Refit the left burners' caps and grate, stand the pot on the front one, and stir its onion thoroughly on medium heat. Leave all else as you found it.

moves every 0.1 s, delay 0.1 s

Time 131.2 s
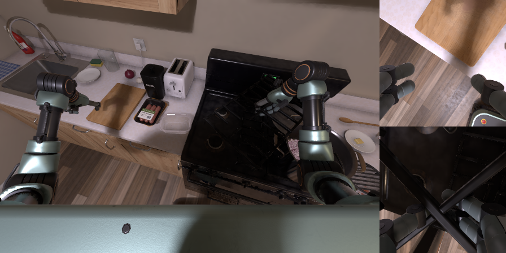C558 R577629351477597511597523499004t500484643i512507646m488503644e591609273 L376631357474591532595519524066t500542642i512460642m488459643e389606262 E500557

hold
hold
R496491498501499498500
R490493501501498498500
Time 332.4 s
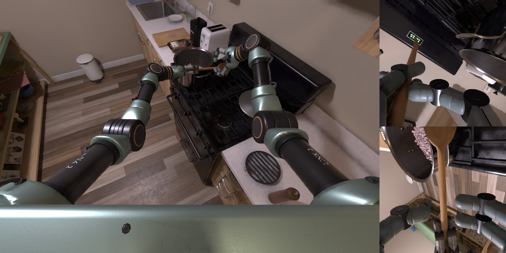C558 R529613412449570551521567429025t500479630i512520631m488520631e557587304 L501620414573535559432549554000t500475618i512471646m488468646e449593300 E500557

R487515511
R488514509
R491510506
R494506503
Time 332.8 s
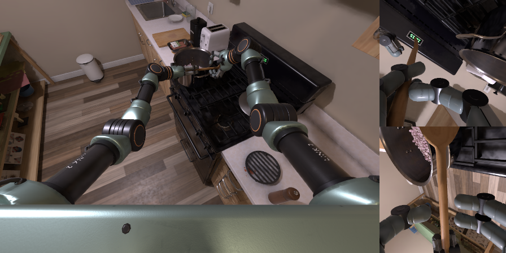C558 R525619417449570551520567428024t500479630i512520631m488520631e555582307 L501620414573535559432550554000t500476618i512471646m488468646e449593300 E500557

R497502500
R499500498
hold
hold
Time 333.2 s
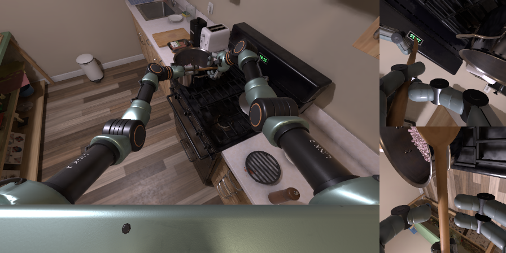C558 R523621419450570551520567429024t500479630i512520631m488520631e554579308 L501620414573535559432549554000t500476618i512471646m488468646e449593300 E500557

hold
hold
R500498496
R500497495
hold
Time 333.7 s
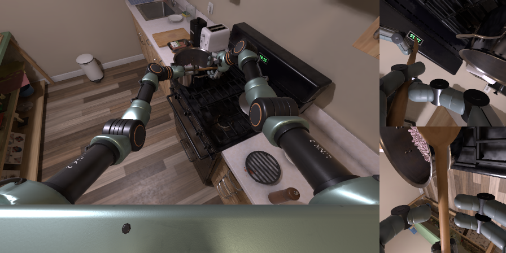C558 R523621418450570551520567429024t500479630i512520631m488520631e554579308 L501620414573535559432550554000t500476618i512471646m488468646e449593300 E500557

hold
hold
Rt500504500i500496500m500496500
Rt500505500i500495500m500495500
Ri500495500m500495500
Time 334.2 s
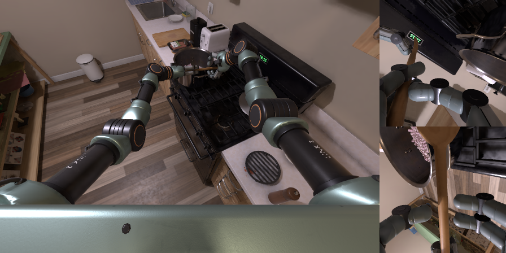C558 R523621418450570551520567429019t500482630i512517631m488517631e554580308 L501620414573535559432550554000t500476618i512471646m488468646e449593300 E500557

Rt500503500i500495500m500495500
Rt500503500i500495500m500495500
Rt500503500i500495500m500495500
Rt500504500i500495500m500495500
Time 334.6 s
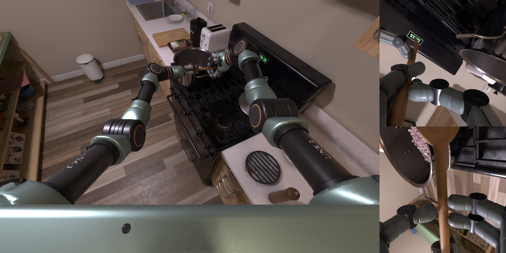C558 R523621418450570551520567429010t500485630i512512631m488512631e554580308 L501620414573535559432549554000t500476618i512471646m488468646e449593300 E500557

Rt500504500i500495500m500500499
Rt500500499i500499499m500499499
Rt500502497i500498498m500496498
Rt500505496i500496497m500494498
Rt500505496i500495497m500495497
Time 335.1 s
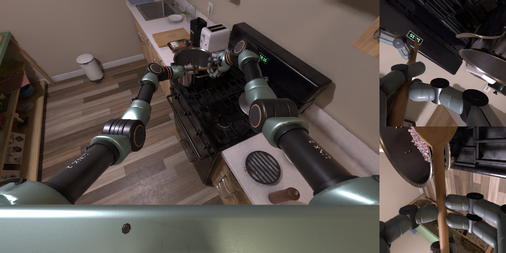C558 R523621418450570551520567429006t500487629i512510630m488510631e554580308 L501620415573535559432550554000t500476618i512471646m488468646e449593300 E500557

Rt500506497i500495497m500494497
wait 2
Lt500515518i500501500m500480500
Lt500525524m500478500
Lt500527523m500477500
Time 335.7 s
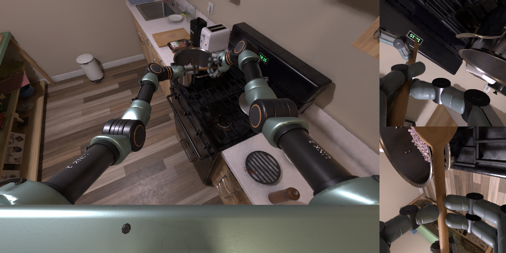C558 R523621418450570551520567429006t500487629i512510630m488510631e554580308 L501620415573535559432550554005t500487633i512471646m488459647e449593300 E500557

Lt500523512m500477498
Lt500521507m500477496
Lt500520505i500499500m500488498
Lt500523504i500499500m500502501
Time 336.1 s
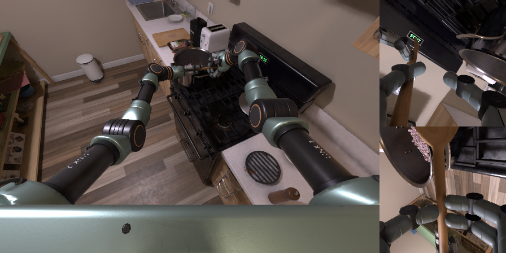C558 R523621418450570551520567429006t500487629i512510630m488510631e554580308 L501620414573535559432550554043t500513647i512472646m488435645e449593300 E500557

Lm500509502
hold
Lt500504500m500505501
hold
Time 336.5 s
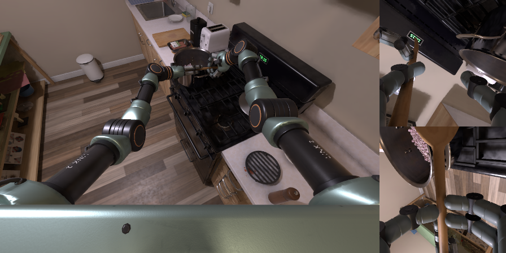C558 R523621418450570551520567429006t500487629i512510630m488510631e554580308 L501620414573535559432550554059t500532650i512471646m488442646e449593300 E500557

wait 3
L500498497
hold
L500498496
hold
hold
L498498496t500498499
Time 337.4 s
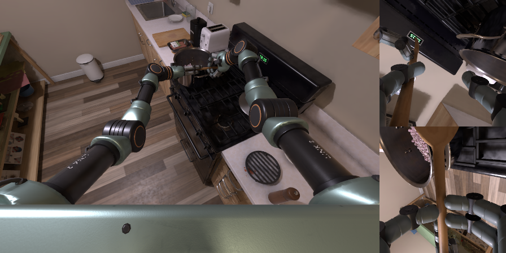C558 R523621418450570551520567429006t500487629i512510630m488510631e554580308 L501620414573535559432550554059t500533649i512471646m488443647e449594300 E500557

L496498494t500495498
L491498491t500495497
L487496489t500496498
L482493487t500498498i500501500
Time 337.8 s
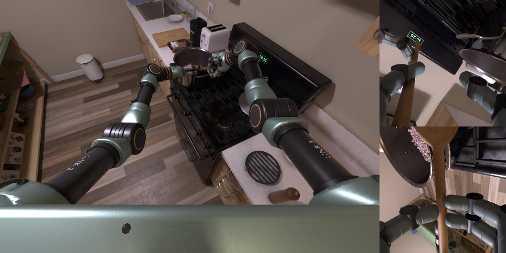C558 R523621418450570551520567429006t500487629i512510630m488510631e554580308 L500620413573535559432550554055t500528648i512471646m488443647e448596298 E500557

L478492485
L473491482t500499499
L470490480
L469489479500500500500
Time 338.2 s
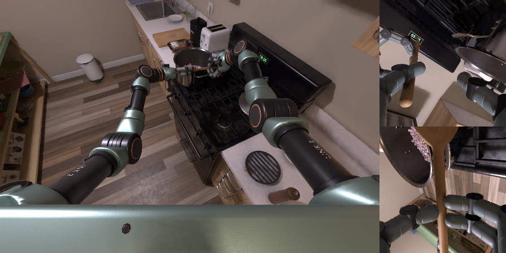C558 R523621418450570551520567429006t500487629i512510630m488510631e554580308 L491617407573535559432550554052t500526646i512472646m488443647e444603293 E500557

L469491478498498501500
R504499495500499499500 L470497471493492503500
R510499493501497497500 L472505464487486505500
R519500489501495495500 L473511458483482506500
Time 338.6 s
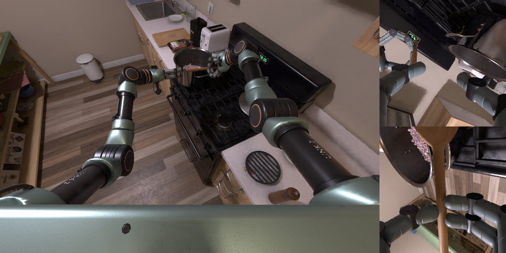C558 R524621418450570551521567429006t500487629i512510630m488510631e555580308 L478615398569539561429550549052t500526645i512472646m488443647e438611284 E500557

R528502486500492494500 L472514456481480506500
R537505481500488492500 L470517455481479506500
R542508478500486491500 L470517456482479505500
R546510475500485490500 L470517456482479504500
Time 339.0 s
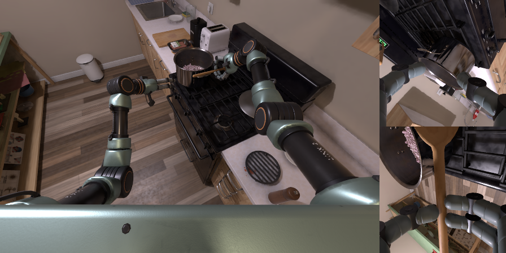C558 R534622414450574546535565432006t500487629i512510630m488510631e560583307 L465621381548559565416552514052t500526645i512472646m488443647e437620271 E500557

R548510473500484489500 L469517454482478504500
R547510471501484489500 L469516454483478504500
R545510472501485491500 L471513455485479504500
R545511471500485491500 L475511460487482503500
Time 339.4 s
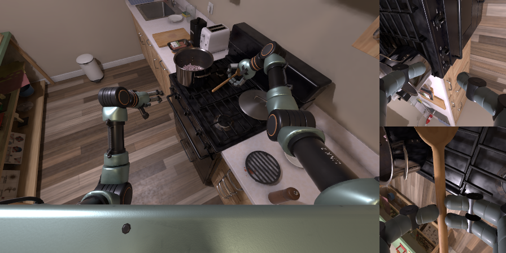C558 R553627403453581535558558443006t500487629i512510630m488510631e570587303 L452628363525577559414546476052t500526645i512472646m488443647e437625260 E500557

R546511471500485491500 L480509466489484503500
R544511471500485491500 L486506477492489502500
R544511471500486491500 L492503486495493501500
R545511471501486492500 L496501493497497501500
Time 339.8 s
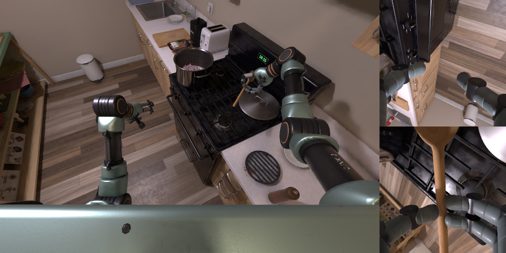C558 R572632392457586526575550457006t500487629i512510630m488510631e580591299 L443632350510585551421538452052t500526645i512472646m488443647e437627253 E500557

R545512470501486492500
R544512470500486492500
R544511470500486492500
R544511470501486493500
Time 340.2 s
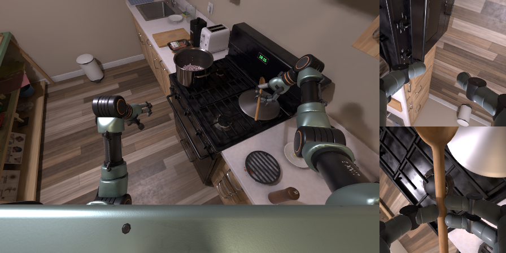C558 R591637380463591519587541474006t500487629i512510630m488510631e590593292 L442633348508587549422536449052t500526645i512472646m488443647e437627253 E500557

R544511470501487493500
R544511470501488493500
R544511471501488492500
R545511470501488492500
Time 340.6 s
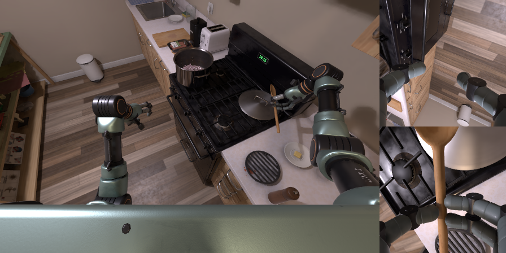C558 R609643368469594514594532492006t500487629i512510630m488510631e599594285 L442633348508587549422536449052t500526645i512472646m488443647e437627253 E500557

R545510471500489492500
R545510470500489492500
R545509471501489492500
R545508471501490492500
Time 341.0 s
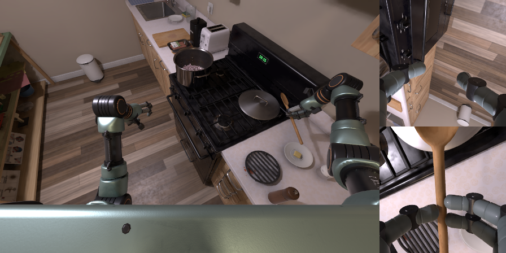C558 R628648356478597510597522508006t500487629i512510630m488510631e607593278 L442633348508587549422536449052t500526645i512472646m488443647e437627253 E500557

R545507471501491492500
R545507472501491491500
R546506471501491491500
R546504471501491490500
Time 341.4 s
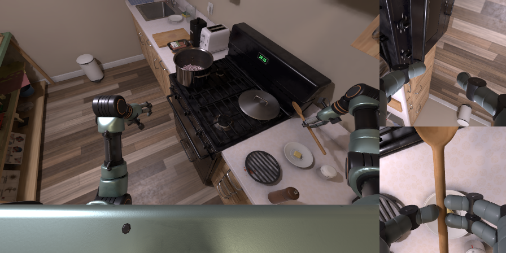C558 R647652345487599509597510522006t500487629i512510630m488510631e614591271 L442633348508587549422536449052t500526645i512472646m488443647e437627253 E500557

R545503471501491490500
R545501471501492490500
R544500471501493490500
R544499471500493489500
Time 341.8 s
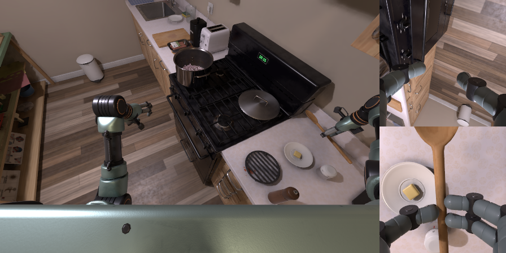C558 R667654334500600509594497534006t500487629i512510630m488510631e619588265 L442633348508587549422536449052t500526645i512472646m488443647e437627253 E500557

R542498472499493489500
R536496475499494491500
R528496480500496492500
R519496486500497494500
